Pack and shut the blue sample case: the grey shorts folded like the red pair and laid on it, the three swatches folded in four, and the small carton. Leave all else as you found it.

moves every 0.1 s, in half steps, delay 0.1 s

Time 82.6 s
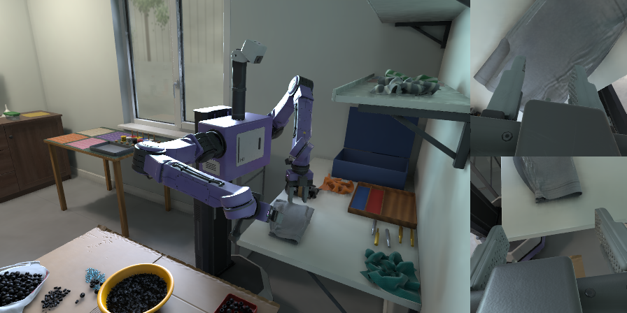C519 R527617442541557571586500450094e436575452 L566636499501600501401502487048e573532565

Le539524491
L498502499e569530502
Le576536506
L496502495500494500497e557536497
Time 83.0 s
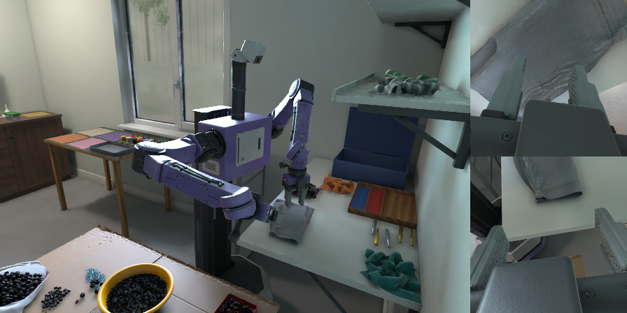C519 R526617442542557571586500450094e436575452 L562638496502600502404503472048e576535562

L486508481499480498500e517528481
L475514470501468498500
L470518465501460498500
L470520465501460498500
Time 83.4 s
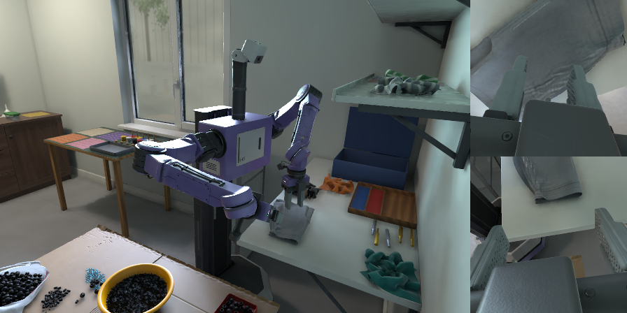C519 R527617443541557571586500450094e436575452 L561639493503600502407503463045e582541560

L471518464501458498500e459520464
L476516471501466498500e483530469
L485510481e522538482
L494504493499492498500e554546493
